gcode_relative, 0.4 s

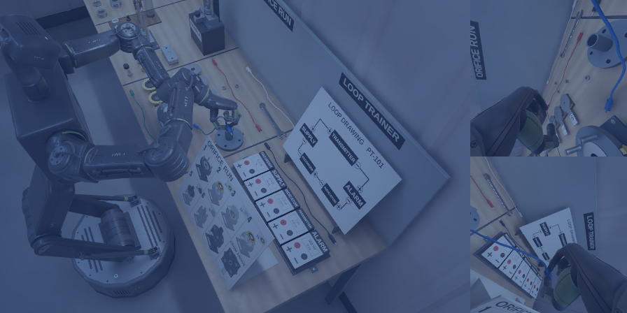R 521 -251 311, -2 -56 -83, 100 -4 0, 3, tips 17 32 107, 19 56 108, 7 45 63, -10 43 56, -22 42 50. L 505 88 161, 2 60 -80, -100 0 -2, 17, tips 17 -25 107, 17 -69 108, 6 -44 75, -10 -40 66, -21 -39 60. Base. Camera 196 -965 1294, 25 51 -82, 90 -44 -1

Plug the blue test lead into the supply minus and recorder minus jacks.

T1 G91 G1 X-0.4 Y-0.2 Z0.2 A0.0 B0.0 C0.0 S0.0
T2 G91 G1 X-0.7 Y-40.7 Z-40.3 A0.9 B-1.4 C0.6 S16.6
